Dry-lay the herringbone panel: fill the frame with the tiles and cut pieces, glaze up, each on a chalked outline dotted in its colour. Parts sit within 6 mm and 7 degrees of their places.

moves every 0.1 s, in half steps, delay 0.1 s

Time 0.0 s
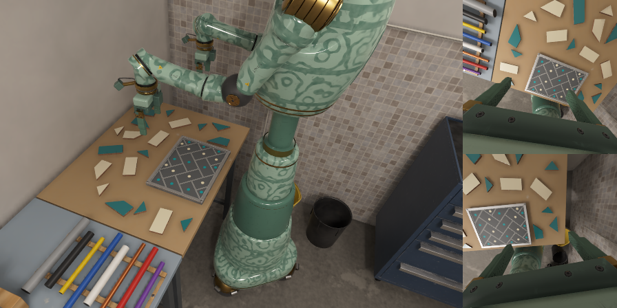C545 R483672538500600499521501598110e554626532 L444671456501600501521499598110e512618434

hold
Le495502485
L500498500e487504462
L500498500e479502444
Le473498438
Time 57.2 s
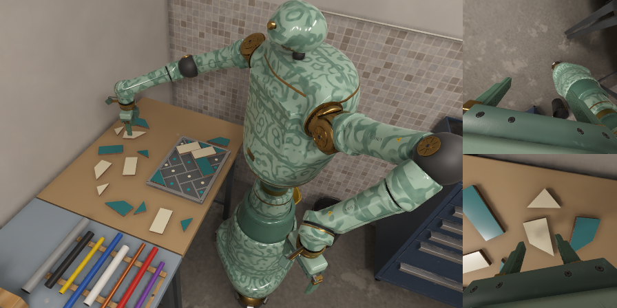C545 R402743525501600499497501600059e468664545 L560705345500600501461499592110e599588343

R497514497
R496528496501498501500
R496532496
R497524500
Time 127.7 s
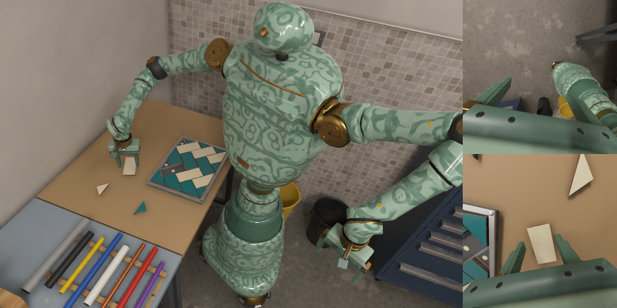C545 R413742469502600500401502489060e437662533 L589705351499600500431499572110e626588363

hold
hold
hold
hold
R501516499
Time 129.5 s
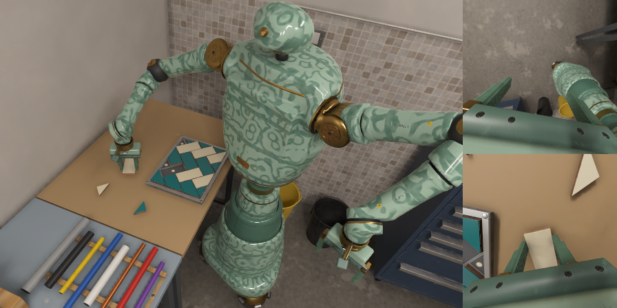C545 R414746469500600499400500490050e438664532 L589705351499600500431499572110e626588363

R551464499500546500500
R566478500501560499500
R578492500501570499500
R583498500499576499500
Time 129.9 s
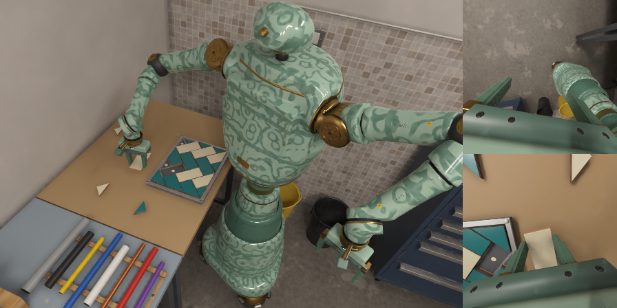C545 R425739469500600500403500526050e438660536 L589705351499600500431499572110e626588363

R586500500499578499500
R586500500500578500500
R578500500500572500500
R566502500499562499500
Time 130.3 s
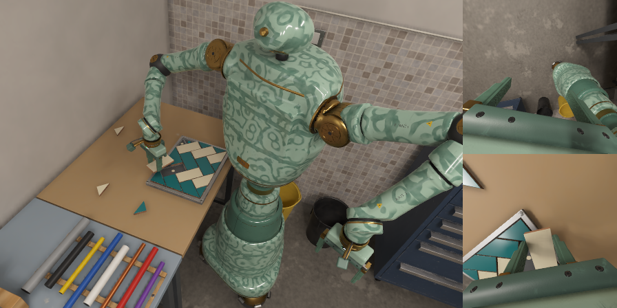C545 R443739468500600500431500573050e439662538 L589705351499600500431499572110e626588363

R548512499500546497500
R534520499501532499500
R517516500
hold
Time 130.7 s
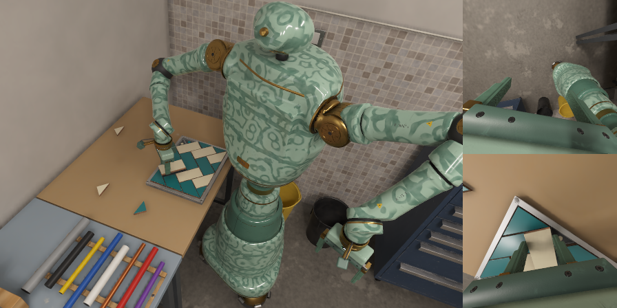C545 R452742468501600500456501590050e441665537 L589705351499600500431499572110e626588363

hold
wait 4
R501498501496502499500
R500498503493502496500
R500500503491502494500
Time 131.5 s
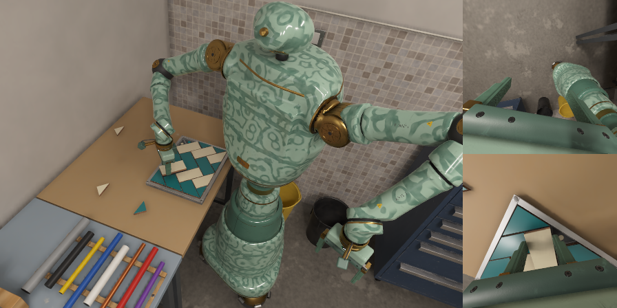C545 R452742468501600499457502590050e442666538 L589705351499600500431499572110e626588363

R500500503489502495500
R501498501490502496500
R500498500494500497500
hold
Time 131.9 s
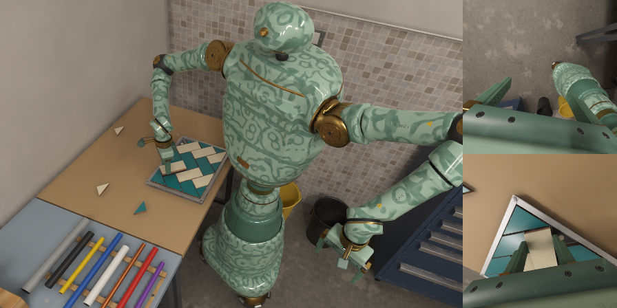C545 R452742468505600492459510591050e442663541 L589705351499600500431499572110e626588363

R500504500499500499500
R501512501
R501518501
R501514501
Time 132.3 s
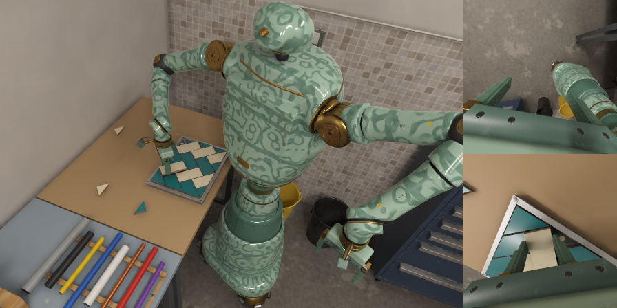C545 R452743468506599490459511590050e442663542 L589705351499600500431499572110e626588363

R500508500500500500510
R500502500500500500506
hold
hold
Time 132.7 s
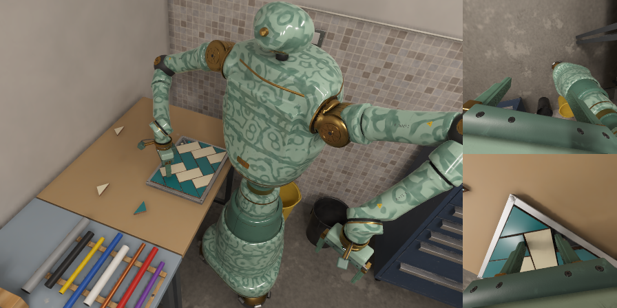C545 R452745469506599490458511590055e443664541 L589705351499600500431499572110e626588363

R500496500
R500484500
R499470499500500500487
R484466493501494501500
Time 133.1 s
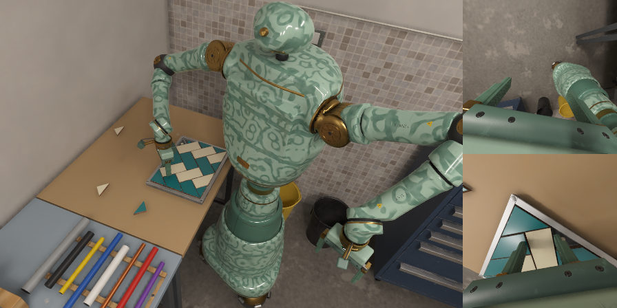C545 R452743468506599490458511590044e443663542 L589705351499600500431499572110e626588363

R466470486501486501500
R444482477501478501500
R429492470503472500500
R417498465504468501500
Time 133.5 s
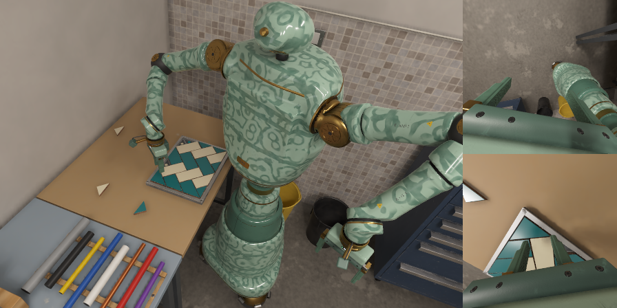C545 R444738465506600492448510585043e440661540 L589705351499600500431499572110e626588363

R412498462503464503500
R410498463501464504500
R410498463501464504500
R407498463503464506500
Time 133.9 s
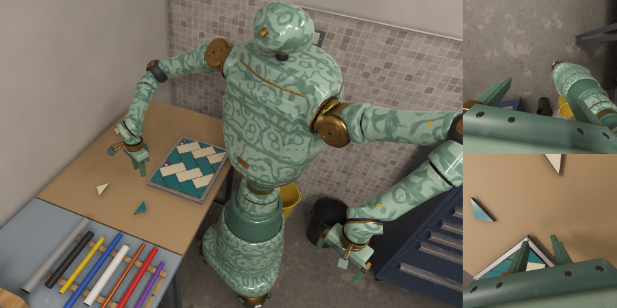C545 R425738458506600495428507569043e437664530 L589705351499600500431499572110e626588363

R406498462503464506500
R409498462501464504500
R410500463501464504500
R419502466502468507500
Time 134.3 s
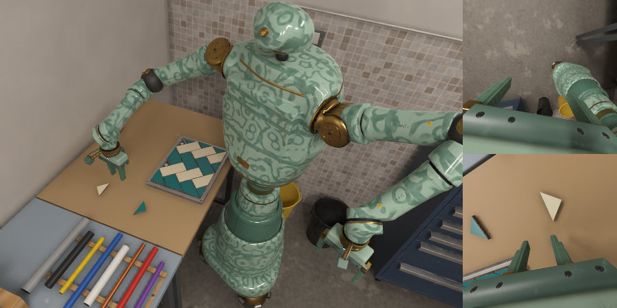C545 R406738450504600498412505548043e434667517 L589705351499600500431499572110e626588363

R429508470500472506500
R446516478501478504500
R466522486501486504500
R481516493
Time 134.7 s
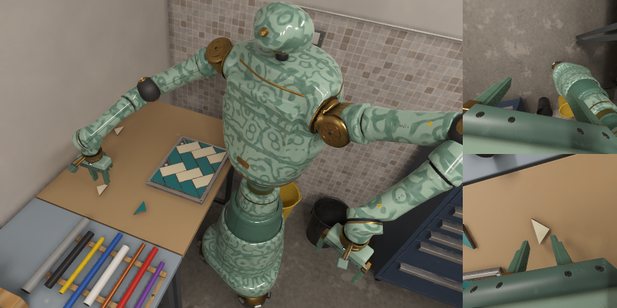C545 R392741444503600499405503531043e433668502 L589705351500600500431499572110e626588363

R494508500500498503500
R499500501
hold
hold
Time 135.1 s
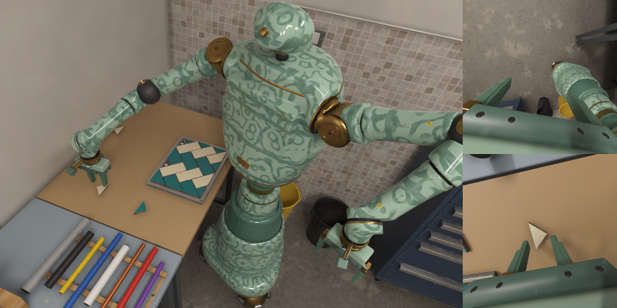C545 R391742444501600499404501529043e434668499 L589705351499600500431499572110e626588363

hold
hold
R499516499
R497530497
R500532497
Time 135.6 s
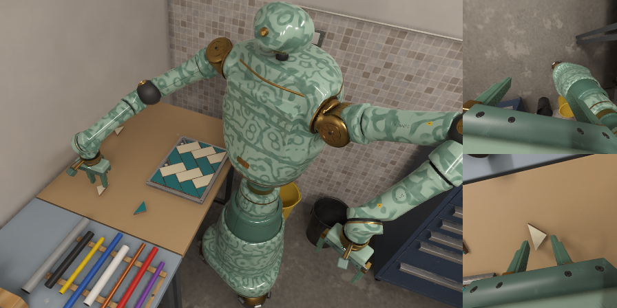C545 R391745444501600500404501529043e434669498 L589704351499600500431499572110e626588363

R499524499
R501516499
R500508500499500501480
hold
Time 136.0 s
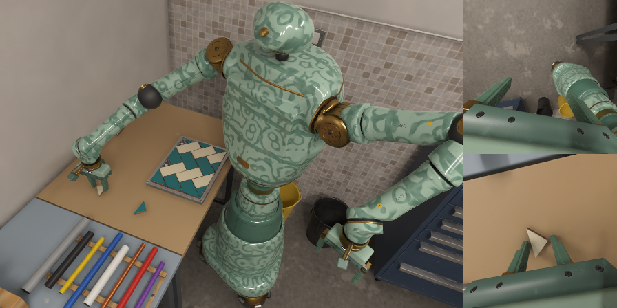C545 R391749443501600499404501529041e436670494 L589705351499600500431499572110e626588363

hold
hold
hold
R501486501
R501470501500498500500
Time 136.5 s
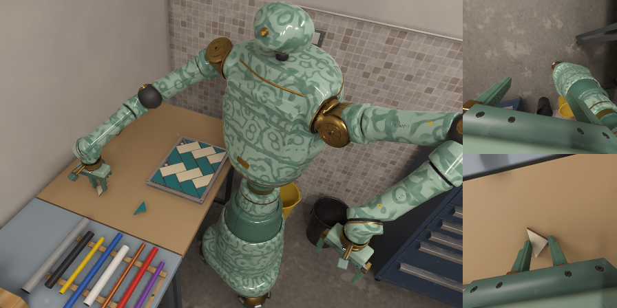C545 R391749443501600499404501529033e436670495 L589705351499600500431499572110e626588363

R510458507500484500500
R521456512500468500500
R534464522501450499500e490484557
R544478526501436499500
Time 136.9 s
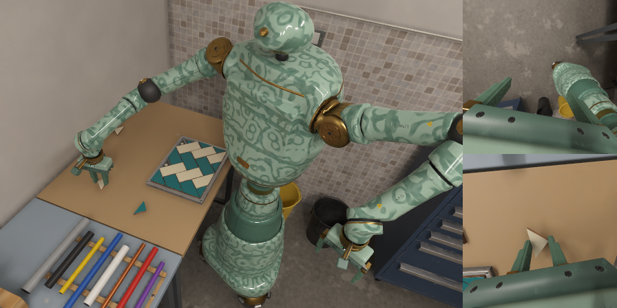C545 R393741445500600499401500514033e434669502 L589705351499600500431499572110e626588363

R551492530501426499500
R554498533501420499500
R556500534500418500500
R556500534500416500500
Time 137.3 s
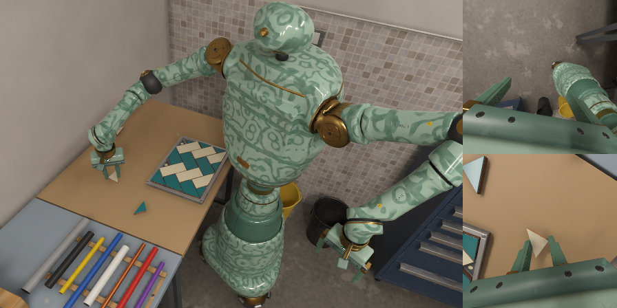C545 R404739451500600500408500462033e434667514 L589705351499600500431499572110e626588363

R556500534501418499500
R556500534501418499500
R556502534501418499500
R556500534500416500500
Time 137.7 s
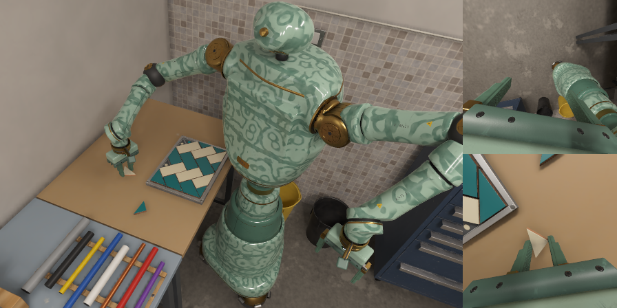C545 R416739458500600500446500416033e435665524 L589705351499600500431499572110e626588363

R554500533500418500500
R554500533500418500500
R554500533501418499500
R556500534501418499500
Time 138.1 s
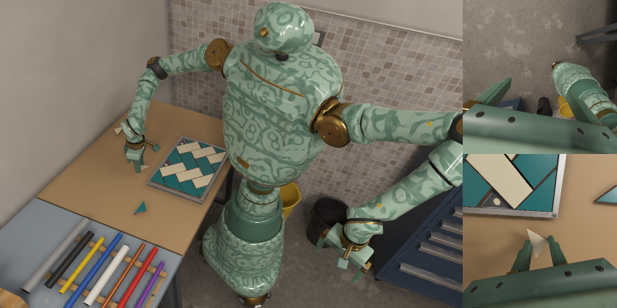C545 R427739465500600499502499400033e437662533 L589705351499600500431499572110e626588363

R556500534501418499500
R556500534500418500500
R556500534500416500500
R554502533501418499500
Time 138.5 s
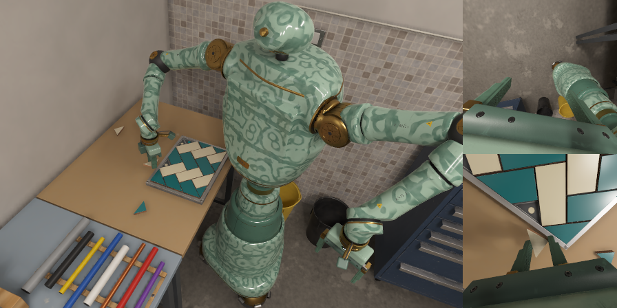C545 R439739472500600499558499419033e439659540 L589705351499600500431499572110e626588363

R550502529501426499500
R544502526501436499500
R531510519501452499500
R520518514500468500500
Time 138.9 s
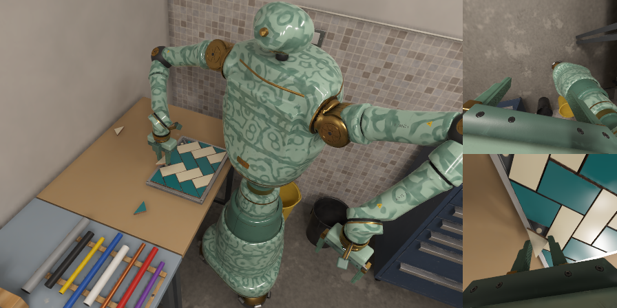C545 R449740477501600499590499457033e440656544 L589705351499600500431499572110e626588363

R510516507
R506506503500496500500
R500500500
hold
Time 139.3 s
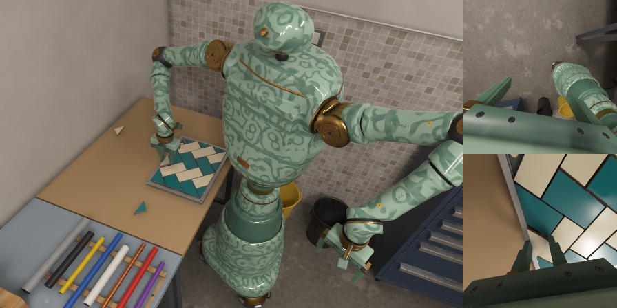C545 R451742479501600499594499467033e441657545 L589705351499600500431499572110e626588363

hold
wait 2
R501500501499500496500
R500498503497500492500
R500498506496500487500
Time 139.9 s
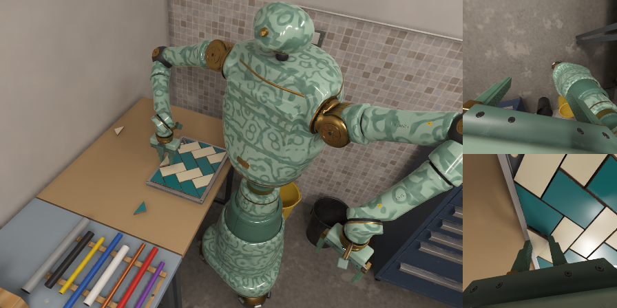C545 R451742479503600499594497467033e441657545 L589705351499600500431499572110e626588363

R501500504494500486500
R501500504496502487500
R500498503497502492500
hold
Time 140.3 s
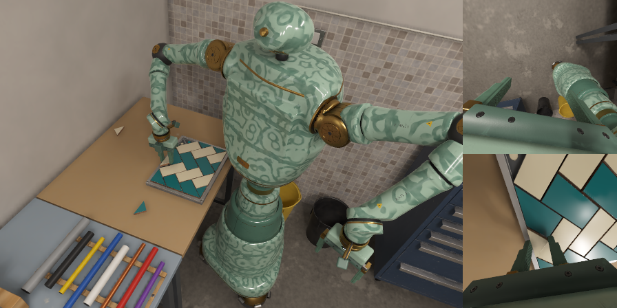C545 R451742480511599496593488466033e441654546 L589705351499600500431499572110e626588363

R500502500
R500512500
R500518500
R500516500
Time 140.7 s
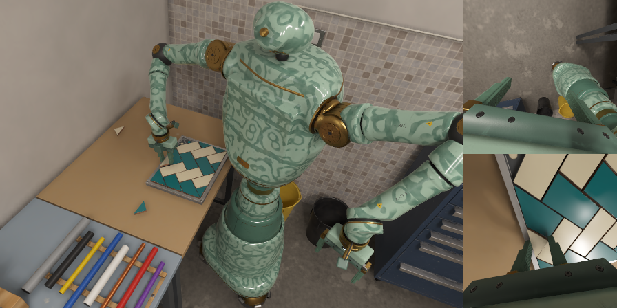C545 R451744480512599495593487466033e441654546 L589705351499600500431499572110e626588363

R501508501500500500510
R501502501500500500506
hold
hold
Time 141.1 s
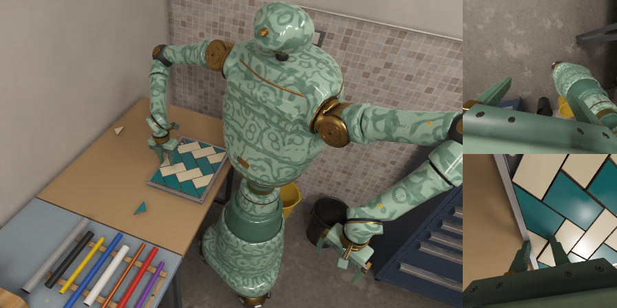C545 R451745480512599495593487466039e441655546 L589705351499600500431499572110e626588363

R500496500
R500484500
R500470497500500500504
R497466480
R492472459501500501500
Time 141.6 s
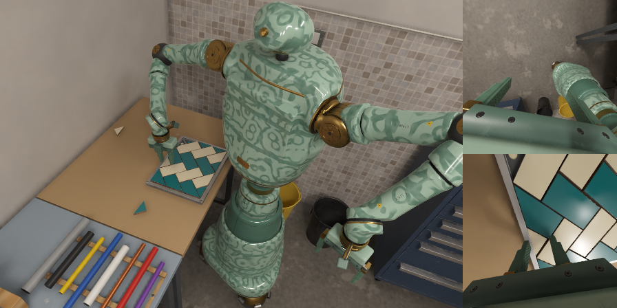C545 R451742480512599495593487466043e441653546 L589705351499600500431499572110e626588363

R486484437501502504500
R480494420501502504500
R477498406501502504500
R476498399503502506500
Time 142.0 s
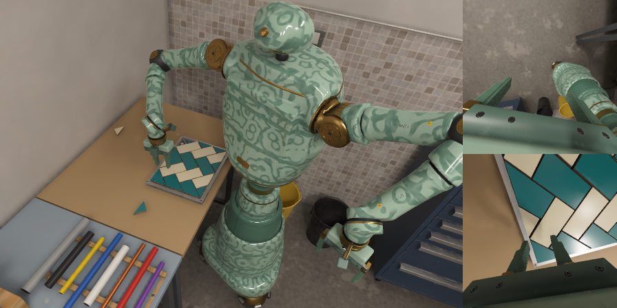C545 R448739468510599496593489465043e439660538 L589705351499600500431499572110e626588363

R475498393502502507500
R475500393502502507500
R476500396502502507500
R477498397502502507500
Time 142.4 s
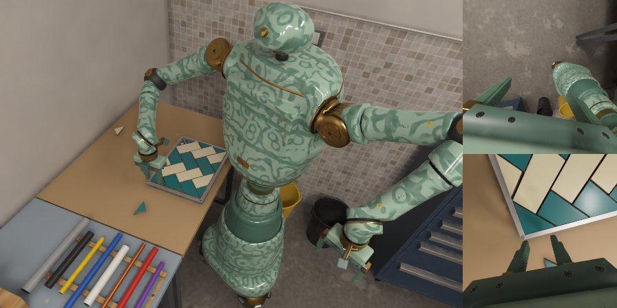C545 R443739446506600498593493464043e436669519 L589705351500600500431499572110e626588363

R479502407
R480508420500500506500
R485516441500500506500
R491522463
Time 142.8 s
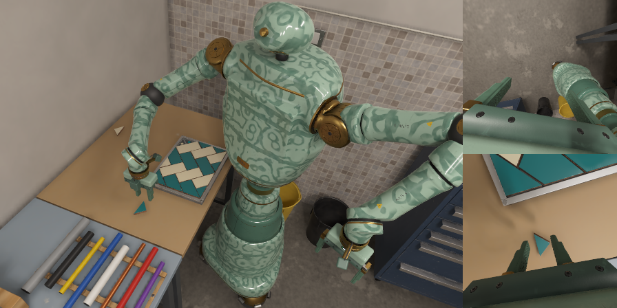C545 R438739426503600499593497463043e437673499 L589705351500600500431499572110e626588363

R494518483
hold
hold
hold
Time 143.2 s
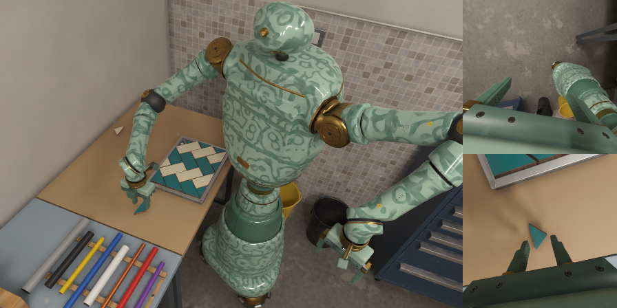C545 R436743421502600499593498463043e439675493 L589705351499600500431499572110e626588363

hold
hold
hold
R501514501
R501526501501500501500
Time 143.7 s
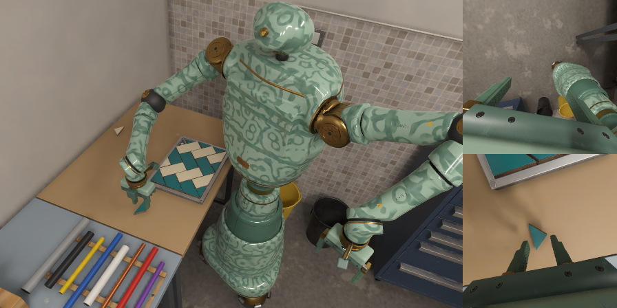C545 R436743421501600499593498463043e439675493 L589705351499600500431499572110e626588363

R503528500
R500522500
R501516501
R501510501500500500480
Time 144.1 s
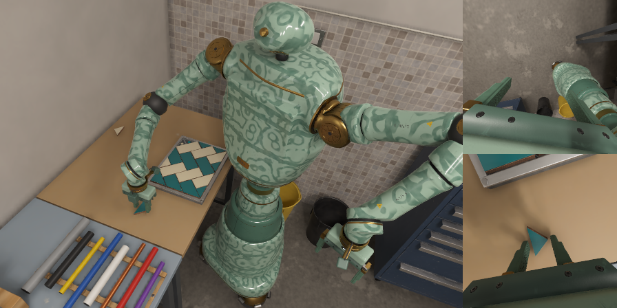C545 R437748421501600500593499463043e440677492 L589705351499600500431499572110e626588363

hold
hold
R500500500
R500498500
R500486500
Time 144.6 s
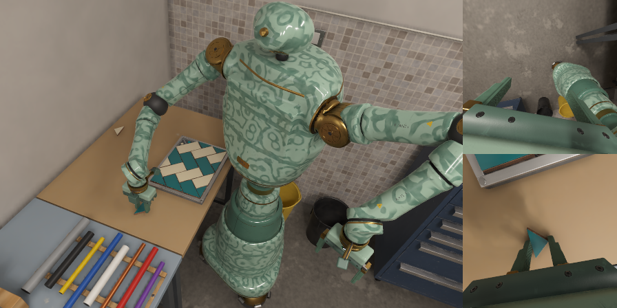C545 R437749421501600500593499463033e441677492 L589705351499600500431499572110e626588363

R501468504500502500500
R509456522500512500500
R516456546500522500500
R525466577500534500500
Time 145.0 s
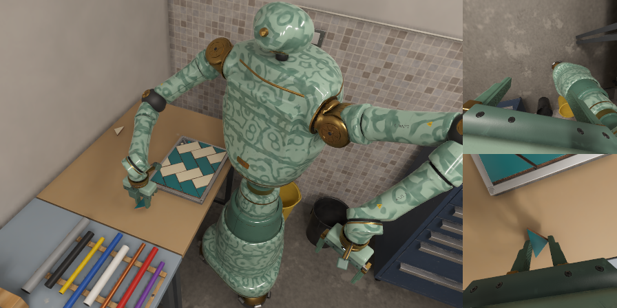C545 R438742424500600500591500458033e439675495 L589705351499600500431499572110e626588363

R533480598500544500500
R539492615501552499500
R543498625501556499500
R545500629501558499500
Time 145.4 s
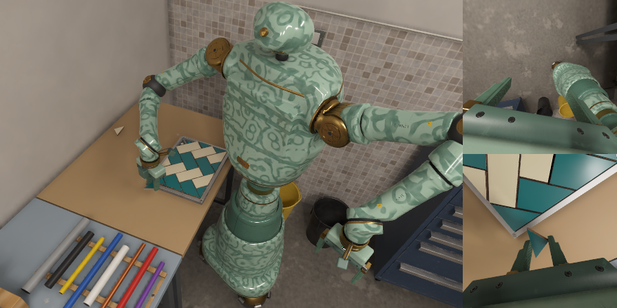C545 R445739445500600499573499431033e436671513 L589705351499600500431499572110e626588363

R543502628500558500500
R543502628501558499500
R543502628501558499500
R543500628500558500500
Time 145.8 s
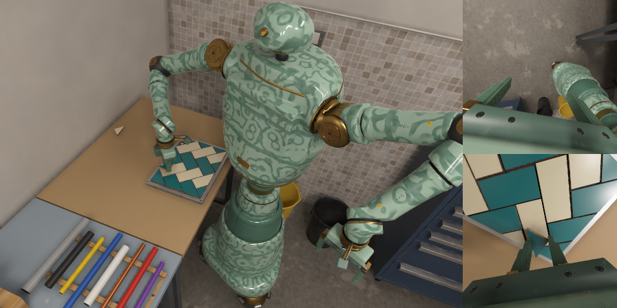C545 R454739471500600499539499408033e439663536 L589705351499600500431499572110e626588363

R543500628500556500500
R542500627500556500500
R542500624501556499500
R539498612501552499500
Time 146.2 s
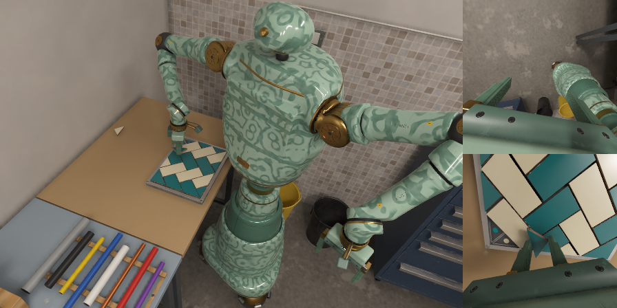C545 R463739497500600499498499400033e444646553 L589705351499600500431499572110e626588363

R533500598500544500500
R524510573500532500500
R516520549500520500500
R506516523500510500500
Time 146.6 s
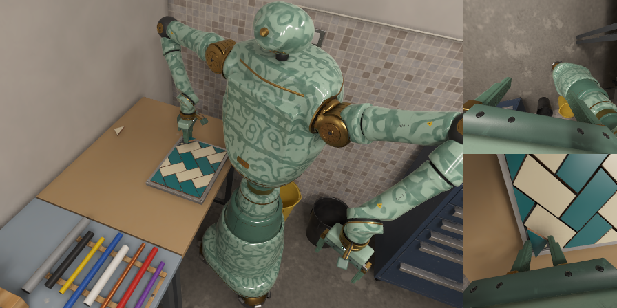C545 R470740515501600499469500405033e446631558 L590705351499600500431499572110e626588363

R503506508
hold
hold
hold
hold
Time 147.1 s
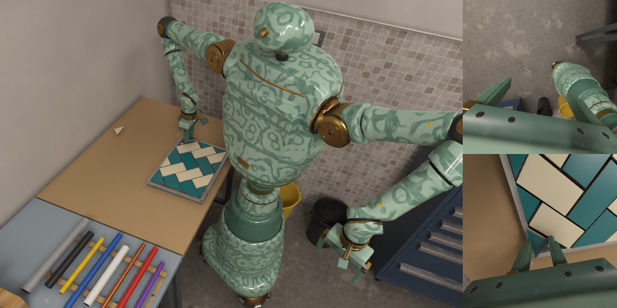C545 R471741517501600499467500406033e446631558 L589705351499600500431499572110e626588363

hold
R499500499497500500500
R499500499493502502500
R497500500487502504500
R497498500485502505500
R500498500489500503500
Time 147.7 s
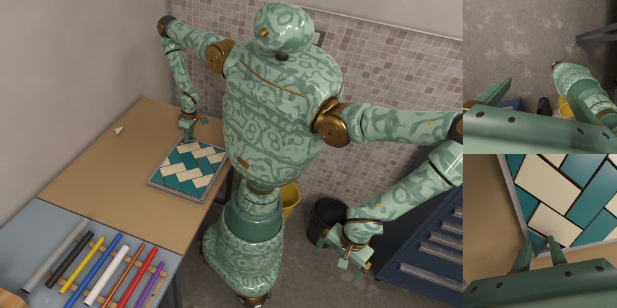C545 R470742517499600495466495406033e446630559 L589705351499600500431499572110e626588363

R501498501493500502500
R500502500
R500506500
R501514499
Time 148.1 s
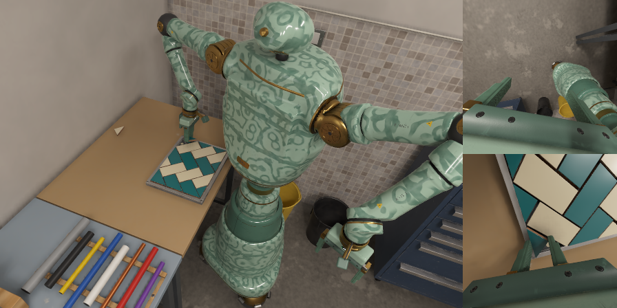C545 R470742517498599489466488407033e446629559 L589705351499600500431499572110e626588363

R500518500
R499514501
R500506500500500500510
R500502500500500500506
